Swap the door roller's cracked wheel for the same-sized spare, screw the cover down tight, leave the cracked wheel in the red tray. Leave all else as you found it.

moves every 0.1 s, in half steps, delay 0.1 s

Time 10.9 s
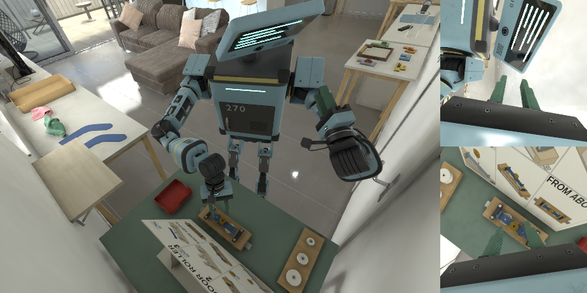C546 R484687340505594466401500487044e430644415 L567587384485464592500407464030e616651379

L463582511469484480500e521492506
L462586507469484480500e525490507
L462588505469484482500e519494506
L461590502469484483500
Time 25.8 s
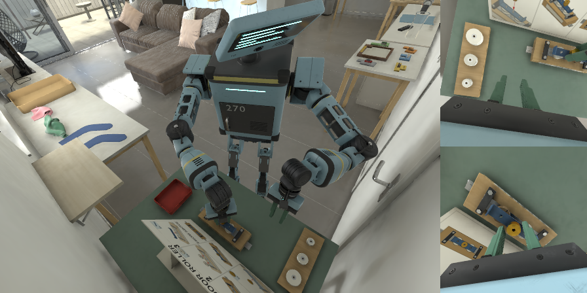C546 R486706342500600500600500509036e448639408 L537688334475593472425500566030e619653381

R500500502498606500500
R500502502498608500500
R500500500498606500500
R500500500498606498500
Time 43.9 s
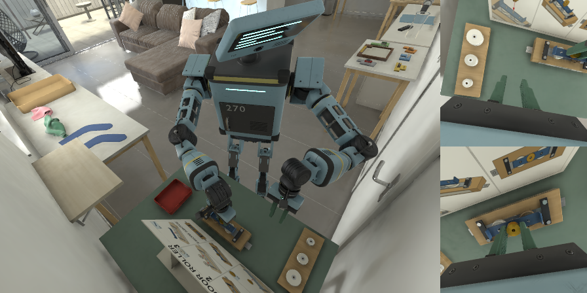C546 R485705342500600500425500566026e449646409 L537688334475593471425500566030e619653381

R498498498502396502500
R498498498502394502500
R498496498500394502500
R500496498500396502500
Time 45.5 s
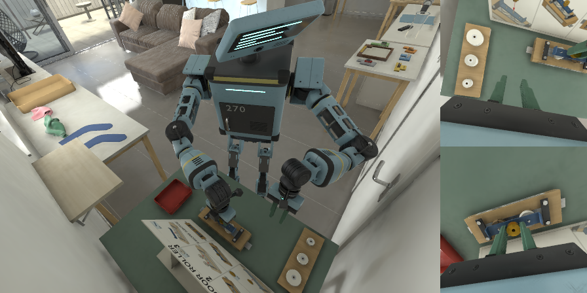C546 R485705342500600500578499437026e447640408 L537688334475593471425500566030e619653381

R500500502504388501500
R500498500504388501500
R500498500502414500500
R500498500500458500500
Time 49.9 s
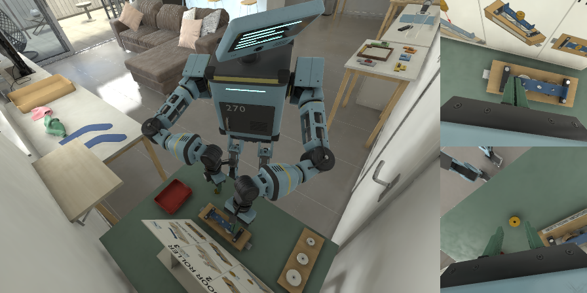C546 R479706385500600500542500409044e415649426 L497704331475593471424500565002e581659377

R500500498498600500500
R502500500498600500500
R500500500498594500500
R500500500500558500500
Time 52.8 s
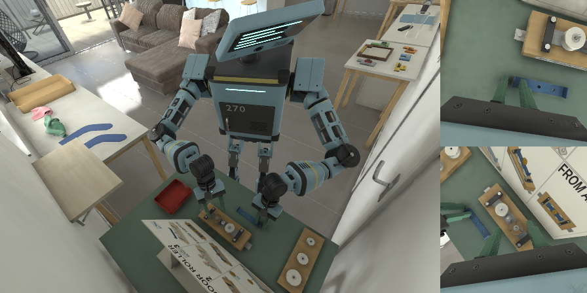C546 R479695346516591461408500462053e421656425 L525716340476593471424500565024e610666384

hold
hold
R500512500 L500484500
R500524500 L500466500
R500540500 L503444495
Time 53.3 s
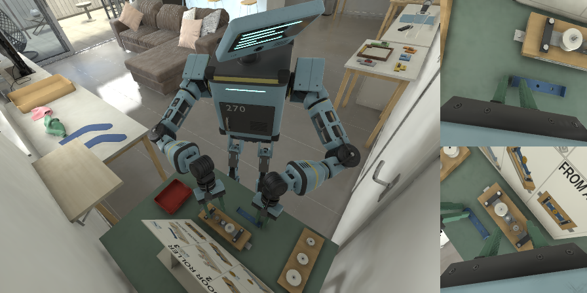C546 R479697346516591461408500462053e421656425 L525713341476593471424500565024e610665384

R500550500 L511432488500502500500
R500546500 L531448469498506502500
R500536500 L550474447497508504532
R500528500 L565490431497510504500
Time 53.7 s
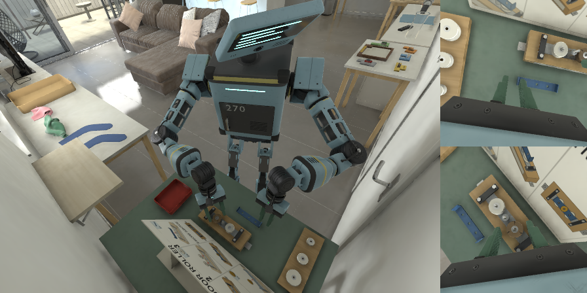C546 R479706346516591461408500462053e422660426 L529702336474592471426500567024e613660382

R500524500500502500460 L570496426497510504500
R500514500500502500460 L573498423497510504500
R500504500500500500460 L570498424495510505500
R500500500500500500462 L572498425495510505500
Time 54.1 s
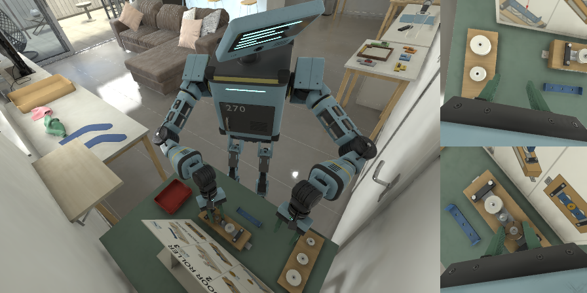C546 R479710346516591461407500462037e423662427 L544701319470591471431500573056e620656383

R500500500500500500500 L567500432495510503500
L549498449498508502500
L531498468498506502500
L513500484
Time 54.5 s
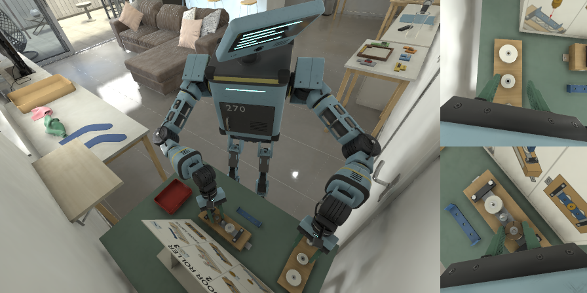C546 R479710346516591461407500462036e423662427 L557700306465589472436500577056e622653383

L505500495
hold
L500500500
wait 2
R500488500 L500516502
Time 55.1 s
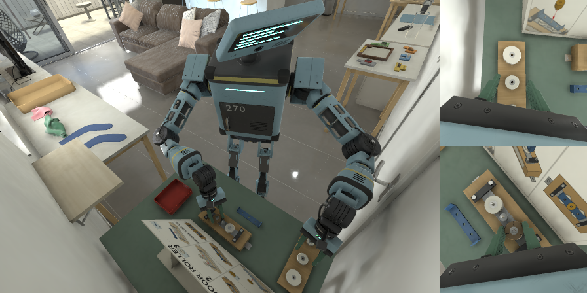C546 R479710346516591461407500462036e423662427 L558700305465589471437500577056e622653383

R500476500 L500534502
R500466500 L500546502
R498460502 L500546500
R486452507500502500500 L500540500
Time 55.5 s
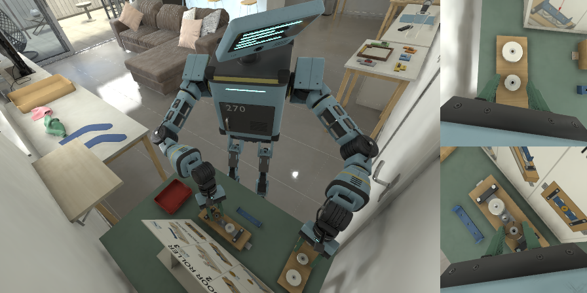C546 R479705346516591461407500462036e422661427 L558708305465589471437500578056e622655384

R472450517500504500500 L500530500500500500460
R450472527500514500500 L498516502500500500460
R431498537500524498500 L500506502500500500460
R418512543500528498500 L500500500500500500463
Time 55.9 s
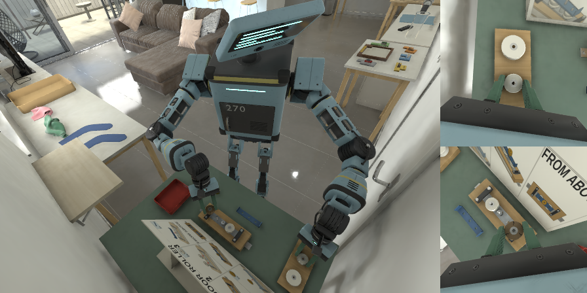C546 R471697351513591459405500469036e417657429 L558713305465589471437500577037e620658384

R409516547500528500500
R407516548502528500500
R407516548500528500500
R406516550500528500500
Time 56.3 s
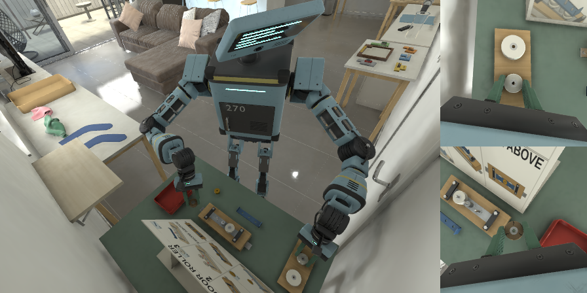C546 R451700362504591458400500490036e405659443 L558713305465589471437500578036e620658384

R408516551500526500500
R409516549502526500500
R416514544500526500500
R438510532500520500500
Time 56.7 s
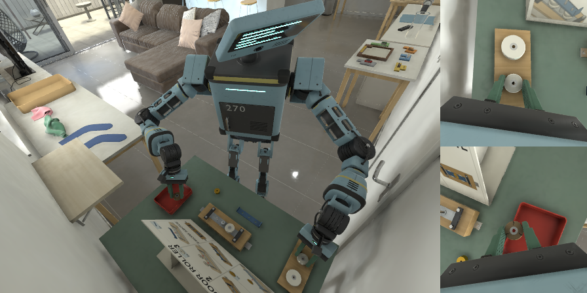C546 R432703373495591458401500511036e395657459 L558713305465589471437500578036e620658384

R459506520500512500500
R482504511
hold
hold
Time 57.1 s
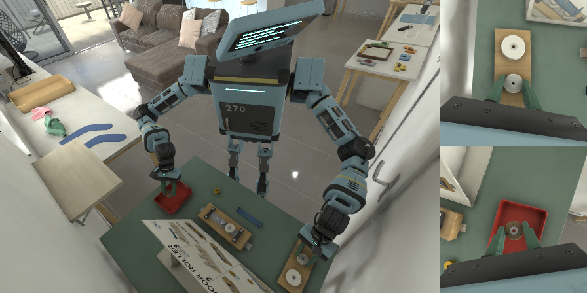C546 R424704377492591458402500518036e391655466 L558713305465589471437500577036e620658384

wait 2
R500516500 L500484500
R500532500 L498464500
R500544500 L491440502
R500546500 L482428511
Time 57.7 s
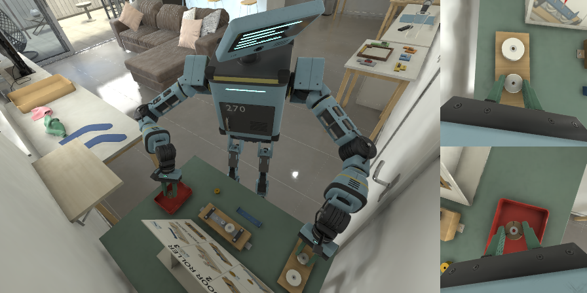C546 R424708377492591458402500518036e392656467 L558709305465589471437500577036e621657384

R500540500 L463440519500510500500
R498528500500502500512e502504498 L443468529500522500500
R500514500 L421486539500530500500
R500504500500500500500 L407494547500532500500
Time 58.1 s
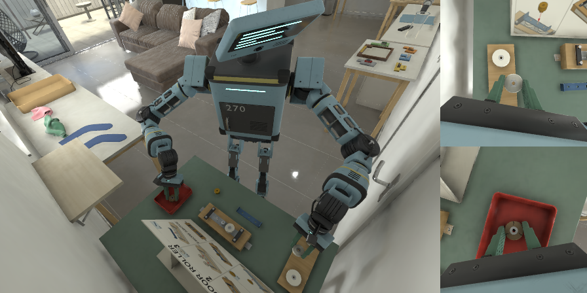C546 R424716377492591459402500519041e393659467 L550697309463589474443500582036e620653382

R500502500 L400496549500534500500
L400496549502534500500
L402496552502532500500
L402496552500532500500
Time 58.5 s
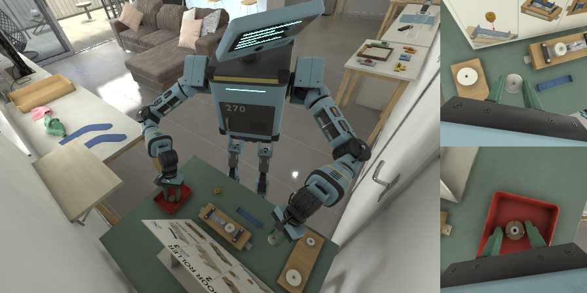C546 R424717377492591458402500519048e393659467 L529696320457589484465500594036e611654378

L402494550500532500500
L402496550500532500500
L404496550500532500500
L404496550500532500500
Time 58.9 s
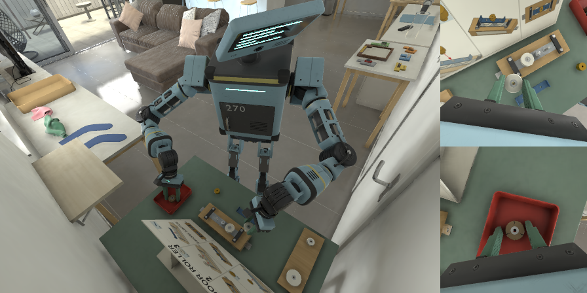C546 R424717377492591458402500519048e393659467 L508696331455589495489500599036e597655375

L402496550500534500500
L407496548500532500500
L422502541500526500500
L443512531500520500500
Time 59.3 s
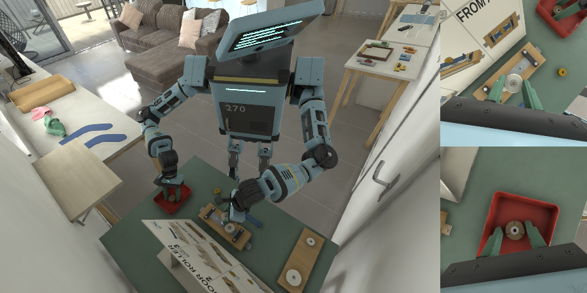C546 R424717377492591458402500519048e393659467 L487695342455589507514500599036e579654375

L468524516500512502500
L489530504
L500522500
hold
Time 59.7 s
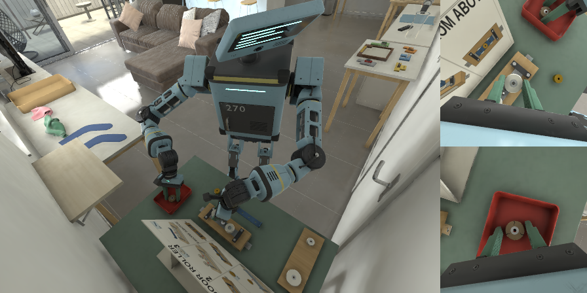C546 R424717377492591458402500519048e393659467 L479699347456589511524500597036e571655376

hold
hold
hold
L500508498
L498516498
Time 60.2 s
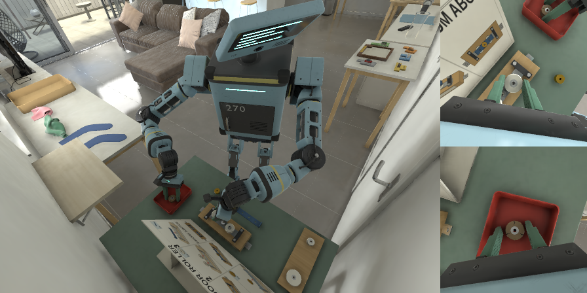C546 R424717377492591458402500519048e393659467 L479700347456589511524500597036e571655376

L498518500
L500514500
L500514500
L500516500
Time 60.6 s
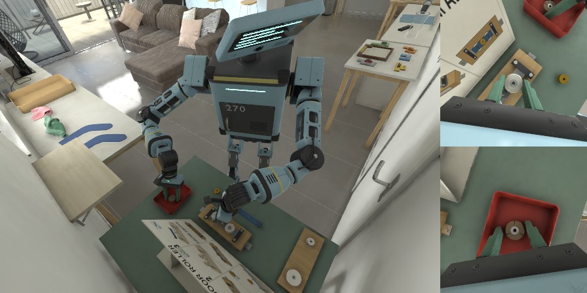C546 R424717377492591458402500519048e393659467 L479704347456589511524500597036e571657377

L500518500
L500520500
L500518500
L500512500
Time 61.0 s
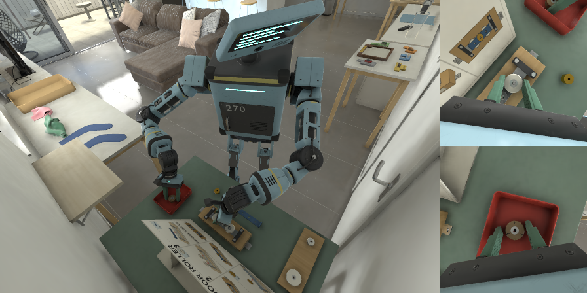C546 R424717377492591458402500519048e393659467 L479708347456589511524500597036e571658378

L500506500
hold
hold
L500504500500500498514
hold
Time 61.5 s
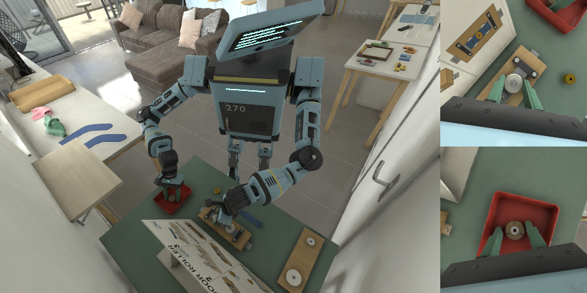C546 R424717377492591458402500519048e393659467 L479709347456589511524500597036e570659378

hold
hold
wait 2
R500488500 L498484500
R500470500 L500466500
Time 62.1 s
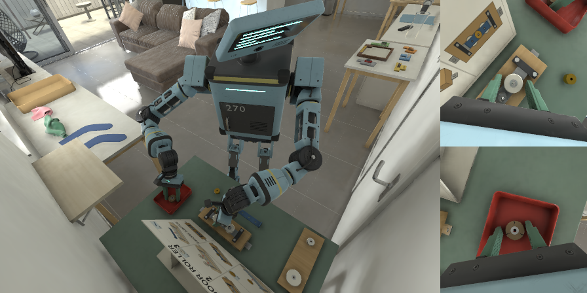C546 R424716377492591459402500519048e393659467 L479709347456589511524500597050e570659378

R504444499 L506446499
R514434503502498500500 L516440499500498500500
R532446504506490501500 L523454497500486500500
R551472508514480503497 L530480494500474498476
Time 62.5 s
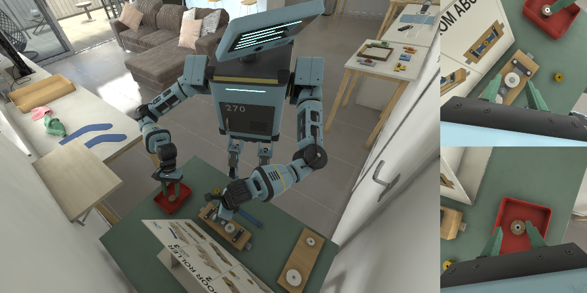C546 R426705377492591459401499517048e392656466 L481697346456589509522500598050e573655376

R569486512518474504500 L536496493503468496500
R581490512520472504500 L544500493502466498500
R587492513522470502500 L550502494500464498500
R587492513522470502500 L553500492501464496500
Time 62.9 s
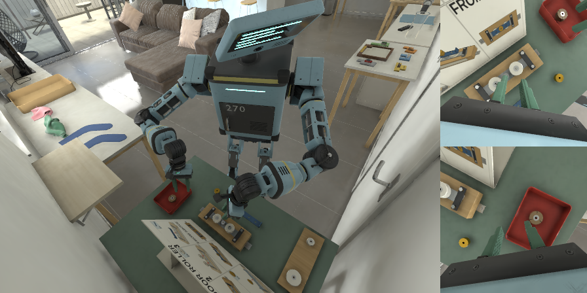C546 R442701380498596471400497497045e395656457 L490696345456590500497499600026e582655375

R585492515520470504500 L553500492501464496500
R581494514520472504500 L551502492501464496500
R575500513520474504500 L550502494500466498500
R571508512518474504500 L552502494502466498500
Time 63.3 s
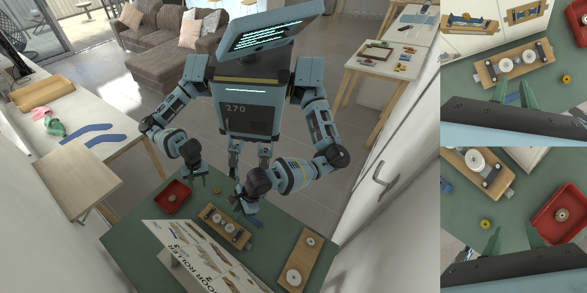C546 R460700382500599485403497475045e404658443 L501696343460591488470499595026e593656376

R571522514516476503500 L550502494503464496500
R569530512516478503500 L546504493501464496500
R553528509512482500500 L546508493501466496500
R534518505508488500500 L550514494501468496500
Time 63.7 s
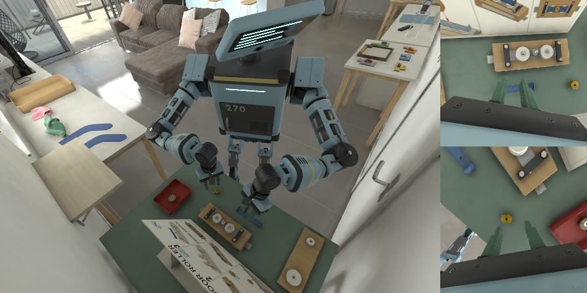C546 R476705385500600498409499458045e414660433 L512697342466592479446499584026e601657377

R516508503504494501500 L552522494501468496500
L552530496500468498500
R500502500 L540524496500476498500
L523516497500486498500
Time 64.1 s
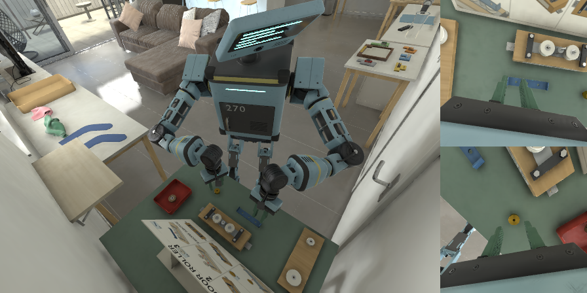C546 R479707385500600500411500454045e418661430 L523702341474593473427500569026e609659380

R500500500 L511508498
L502504500500498500500
hold
hold
hold
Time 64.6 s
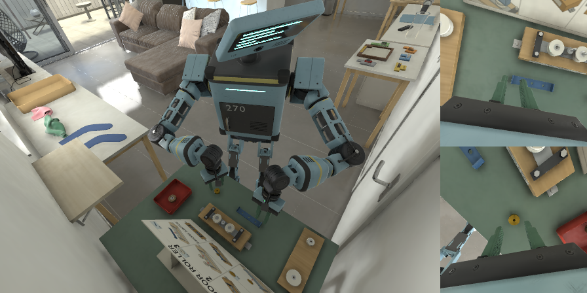C546 R479707385500600500411500454045e418661430 L525703340476593471424500565026e610660381

L500514500
L500530500
L500542500
L498544500
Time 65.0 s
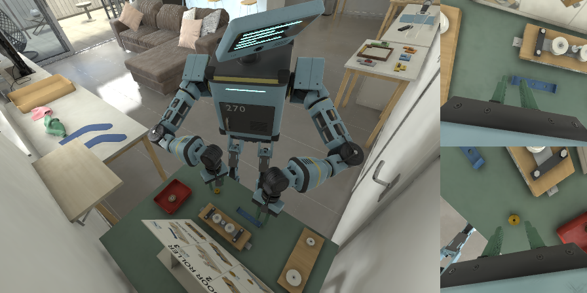C546 R479707385500600500411500454045e418661430 L525708340476593472424500565026e610661382

L500540500
L500528500
L500514500
hold
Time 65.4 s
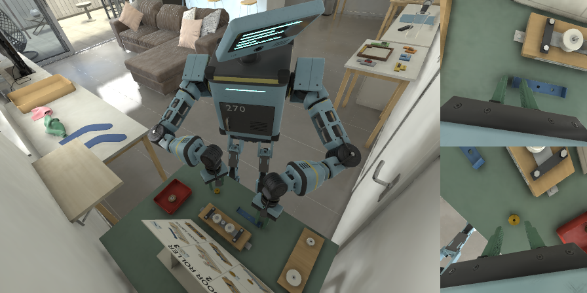C546 R479707385500600500411500454045e418661430 L525715340476593472424500565026e610665383

L500500500
L500500500500500500474
hold
L500500500
hold
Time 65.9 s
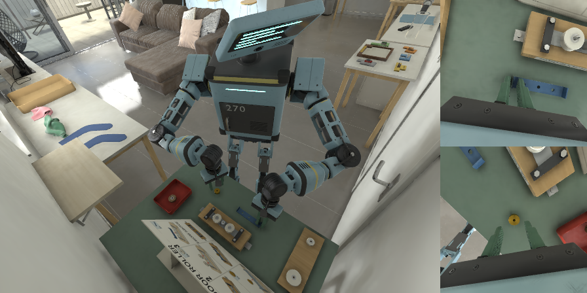C546 R479707385500600500411500454045e418661430 L525715340476593472424500565008e610665384

hold
hold
R500500500500458500500 L500486500
R500500500502416500500 L500470500
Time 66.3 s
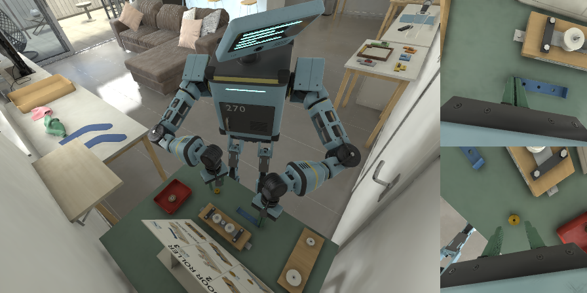C546 R479707385500600500413500451045e418661430 L525715340476593472424500565002e610665384

R498500500502402500500 L500446500
R498500500502402500500 L498430500
R500500500500402500500 L481426492
R500500500500402500500 L460438486
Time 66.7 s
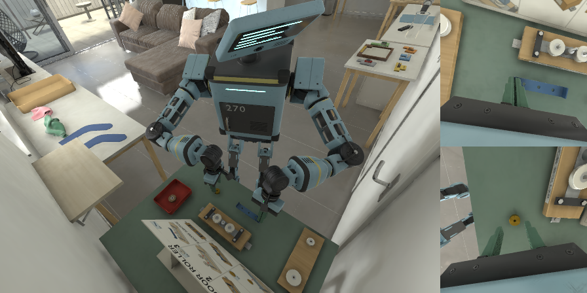C546 R479706385500600500468500405045e416656429 L524703340476593471424500565002e610661381

R498500500502402500500 L435464479
R498500500502400500500 L417490475
R500502500502402500500 L414504472
R500500500502402500500 L418504473
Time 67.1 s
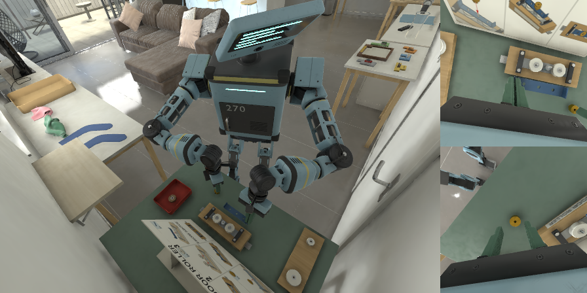C546 R479707385500600500541500409045e415652427 L509697335476593472424500565002e596657377

R500498500502402500500 L437502479
R500500502502402500500 L462502488
R502500500500400500500 L483502494
R500500500500408500500
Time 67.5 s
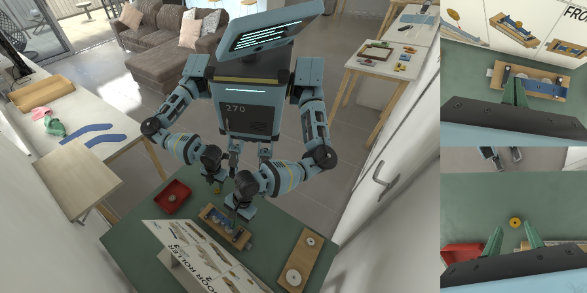C546 R479707385500600500592500461045e414647426 L497697332476593472424500565002e582656375

R500500500502442500500
R500500500
R500500500500498500500 L500500500
hold
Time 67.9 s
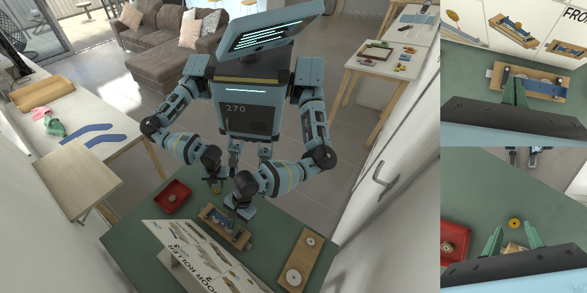C546 R479707385500600500600500495045e414645425 L497697331476593472424500565002e581656375

R500500500
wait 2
R500512498 L498506500
R499524496 L498514498
R499536496 L500516498
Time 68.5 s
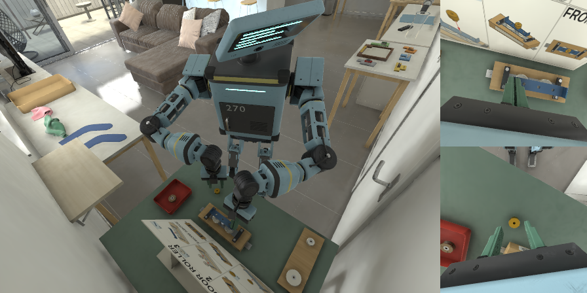C546 R479708385500600500600500495045e414646426 L497698331476593471424500565002e581656375

R501538496 L500512500
R500532498 L500510500
R500524498 L500508500
R500514500 L500508500
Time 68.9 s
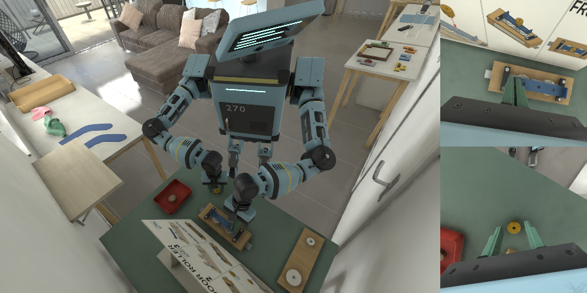C546 R479715384500600500600500495045e415649426 L497701331476593472424500565002e581657376

L500510500
L500510500
R500500500 L500512500
L500510500
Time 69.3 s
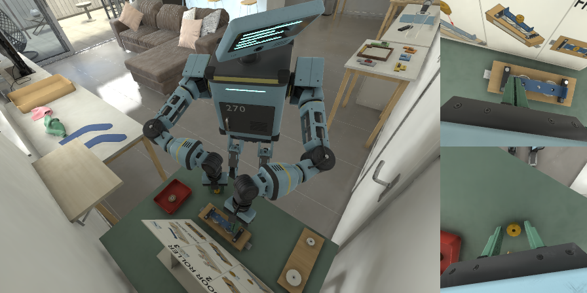C546 R479717384500600500600500495045e416650426 L497703331476593472424500565002e581658376

L500508500
hold
hold
hold
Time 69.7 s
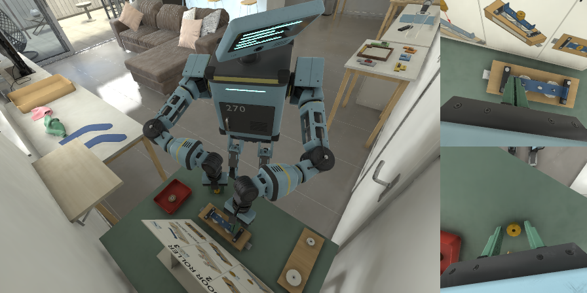C546 R479717384500600500600500495045e416650426 L497705331476593472424500565002e581659377

R500500500500500500460 L500500500500500500513
R500500500500500500460
R500500500500500500460
hold
hold
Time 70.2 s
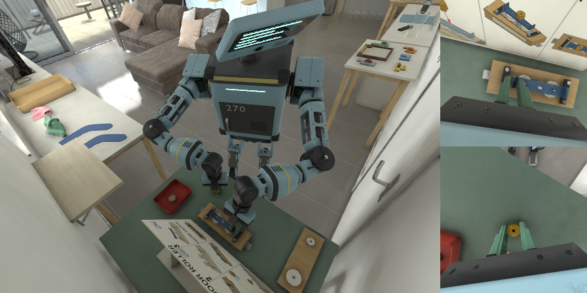C546 R479717384500600500600500495025e416650426 L497705331476593472424500565015e581659377

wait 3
R500484500 L500484500
R500464500 L504466501
R500442498 L518450502
R504432493 L538448504
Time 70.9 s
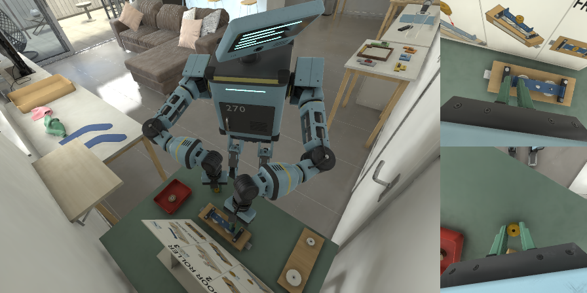C546 R479713384500600500600500495025e415648426 L497701331476593471424500565015e581657376

R507434467500496500500 L566460505
R513448437500492500500 L590478508502500500535
R515470413502492500500 L602488508
R518484400500492502500 L606488509
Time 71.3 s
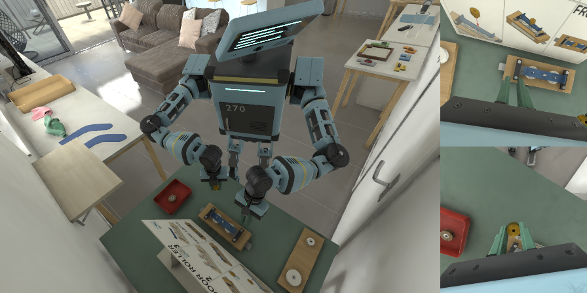C546 R480700377501600500600499498025e418641421 L511692332476593471424500565015e595655375

R519490396498490502500 L604486509
R519492396498490500500 L598486510
R516494401498490500500 L574490507
R513500413498490502500 L546494503
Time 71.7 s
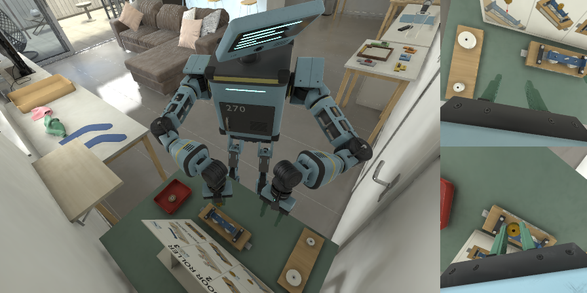C546 R483697355500600501600500505025e433638412 L533689334475593472424500565050e616653380

R510514443 L520498502
R503524474 L506500501
R500520492498500500500
R498508498
